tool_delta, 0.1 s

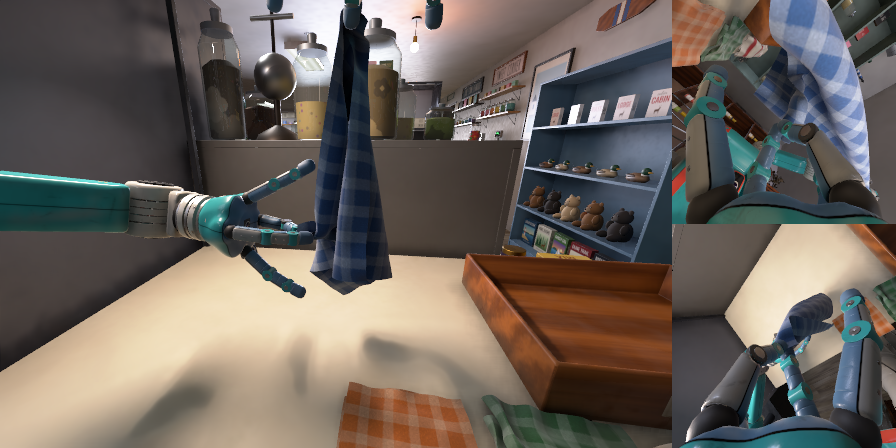R 16 -120 300, -6 87 49, -17 48 -86, 0, tips 0 -4 124, 76 0 122, 0 3 127, -76 0 122. L -40 110 307, 97 10 -21, 20 8 98, 0, tips 0 0 122, 75 0 122, 0 -8 126, -83 0 119. Base. Head 9 17. Camera 316, 0 30 96, 100 0 0

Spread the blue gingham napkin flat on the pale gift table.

R500500500t500517490m500472483r500500500 L500500500500500500500t500487491i501500500m500526483r499500499 B500500500
